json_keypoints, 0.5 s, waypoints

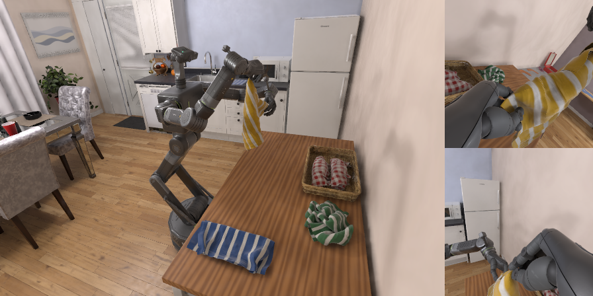R 482 -117 1410, -25 64 -73, 66 66 35, 0, tips 12 41 125, 22 49 125, 4 47 125, -13 47 121, -27 49 110. L 485 49 1186, -48 -80 -37, -85 52 -3, 0, tips 21 -62 117, 21 -91 128, 4 -44 124, -12 -70 121, -27 -71 110. Base. Camera 825 -1260 1674, -37 80 -48, 92 39 -6
{"right": {"points": [511.8, -192.8, 1498.1, 475.5, -123.2, 1406.7, 488.7, -109.9, 1413.8], "thumb": [12.4, 41.4, 124.5], "index": [22.0, 49.1, 125.3], "middle": [3.8, 46.9, 125.5], "ring": [-12.8, 47.0, 121.4], "little": [-27.3, 48.6, 109.5]}, "left": {"points": [542.3, 144.5, 1230.2, 476.6, 53.8, 1185.8, 493.6, 43.4, 1186.4], "thumb": [20.6, -62.2, 116.5], "index": [20.7, -91.2, 127.5], "middle": [4.3, -43.8, 123.6], "ring": [-12.4, -69.6, 121.2], "little": [-27.2, -71.3, 109.5]}, "base": [0.0, 0.0, 0.000]}

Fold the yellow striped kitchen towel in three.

{"right": {"points": [513.5, -201.3, 1476.6, 489.2, -128.5, 1383.7, 505.0, -118.0, 1390.0], "thumb": [17.8, 64.7, 114.8], "index": [19.6, 36.2, 119.9], "middle": [4.1, 41.1, 122.6], "little": [-27.2, 48.6, 109.5]}, "left": {"points": [536.5, 171.2, 1262.6, 491.0, 79.7, 1198.9, 509.4, 72.0, 1200.0], "thumb": [17.4, -62.6, 116.3], "middle": [4.4, -40.2, 122.5], "ring": [-12.3, -69.7, 121.2], "little": [-27.2, -71.4, 109.5]}, "base": [0.0, -0.1, 0.000]}
